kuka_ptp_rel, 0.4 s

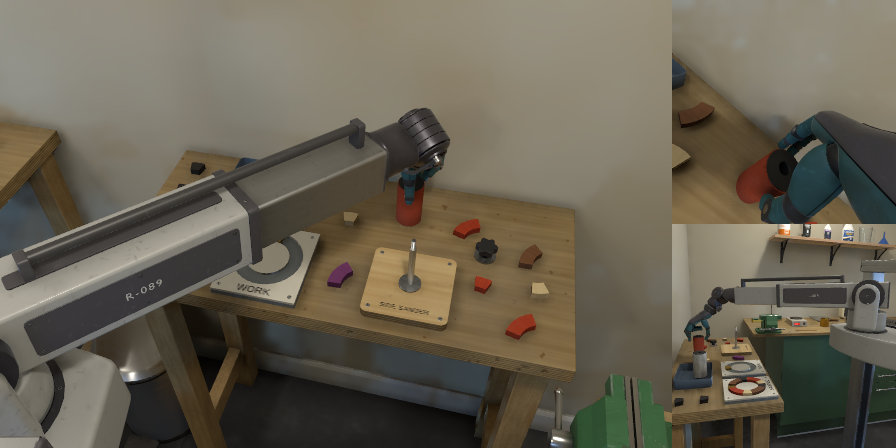R joints 53 86 195 28 -60 -51, 563 -547 86, 0 0 -100, 98 -19 0, 59, tips 15 11 122, 24 85 123, 6 84 123, -9 32 78, -18 32 70. Torso joints 715. Base. Camera -318 -426 883, 70 2 -71, 0 -100 -2

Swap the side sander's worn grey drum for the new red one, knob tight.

PTP_REL {A1 -0.03, A2 -0.85, A3 0.6, A4 0.22, A5 0.76, A6 -0.43}
GRIP(58.5)
SET_thumb({thumb_x 0.2, thumb_y -2.0, thumb_z -0.1})
SET_index({index_x -0.6, index_y -2.0, index_z 0.1})
SET_middle({middle_x -0.1, middle_y 0.4, middle_z -0.1})
SET_ring({ring_x 0.1, ring_y 0.6, ring_z 0.1})
SET_little({little_x -0.3, little_y -0.2, little_z 0.4})
